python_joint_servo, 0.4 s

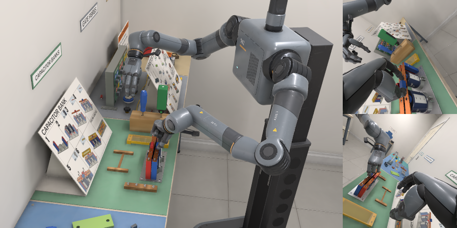R joints 14 50 -8 119 83 -71 -30, 528 -190 244, 9 19 -98, 42 88 21, 59, tips 17 9 124, 27 84 125, 6 84 125, -13 40 66. L joints 27 50 -54 122 58 -46 -37, 462 17 116, 30 -11 -95, 7 99 -9, 10, tips 16 -28 123, 25 -64 125, 6 -45 65, -13 -42 58. Torso joints 803. Base. Camera 799 1281 1056, -25 -82 -52, -97 25 6
right.servo_j([0.240, 0.870, -0.133, 2.068, 1.442, -1.243, -0.527])
right.gripper.move(0.059)
right.move_thumb(0.017, 0.009, 0.124)
right.move_index(0.027, 0.084, 0.125)
right.move_middle(0.006, 0.084, 0.125)
right.move_ring(-0.013, 0.040, 0.066)
left.servo_j([0.472, 0.873, -0.949, 2.124, 1.020, -0.803, -0.648])
left.gripper.move(0.010)
left.move_thumb(0.016, -0.028, 0.123)
left.move_index(0.025, -0.064, 0.125)
left.move_middle(0.006, -0.045, 0.065)
left.move_ring(-0.013, -0.042, 0.058)
torso.move(0.803)
base.move(0.000, 0.000, 0.000)

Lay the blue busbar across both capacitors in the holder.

right.servo_j([0.240, 0.870, -0.132, 2.069, 1.442, -1.243, -0.527])
right.move_thumb(0.017, 0.008, 0.123)
right.move_index(0.027, 0.085, 0.125)
left.servo_j([0.471, 0.873, -0.950, 2.124, 1.018, -0.803, -0.649])
left.move_thumb(0.016, -0.027, 0.123)
left.move_ring(-0.013, -0.041, 0.059)
